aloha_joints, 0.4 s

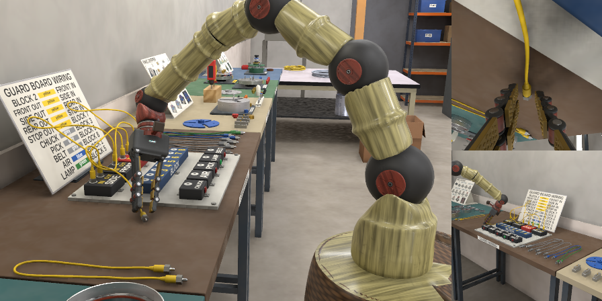R joints 46 26 23 81 33 78 15, 512 -282 894, 13 64 -76, -95 -14 -28, 24. Torso joints 90. Base. Camera 572 812 1322, -22 -94 -27, -97 22 1
[0.803, 0.446, 0.398, 1.421, 0.584, 1.365, 0.258, 0.19, 0.090, 0.000, 0.000, 0.000]

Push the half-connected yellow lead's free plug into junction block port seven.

[0.800, 0.459, 0.405, 1.417, 0.588, 1.349, 0.250, 0.19, 0.090, 0.000, 0.000, 0.000]
